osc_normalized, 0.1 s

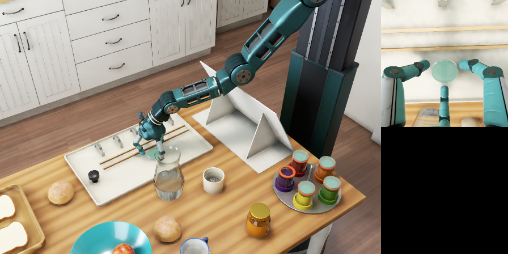R 517 -280 30, -1 0 -100, -76 65 1, 65, tips 0 -41 152, 35 20 152, -36 21 152. Base. Camera 1231 662 1155, -53 -55 -65, -72 69 0

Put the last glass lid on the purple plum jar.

[0.000, 0.000, -0.008, 0.000, 0.000, 0.000, 0.11, 0.000, 0.000, 0.000, 0.000, 0.000, 0.000, 0.000, 0.000, 0.000, 0.000, 0.000, 0.000]
